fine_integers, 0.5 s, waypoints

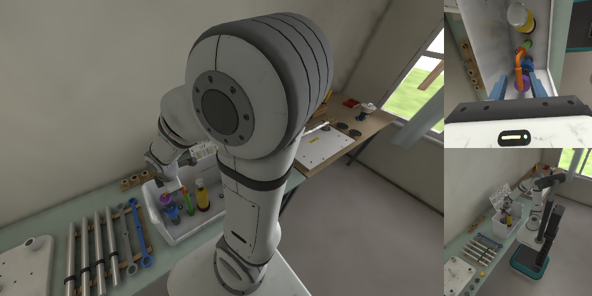R 381 90 295, 20 0 -98, -98 1 -20, 43. Base. Head -32 45. Camera -7 107 848, 60 -37 -71, -53 -85 0
38083,9034,29550,-21053,21216,-2125,4345,0,0,0,-5549,7837

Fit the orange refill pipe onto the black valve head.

31024,9047,38048,-20975,21289,-2139,7995,-1,0,-3,-5527,7837
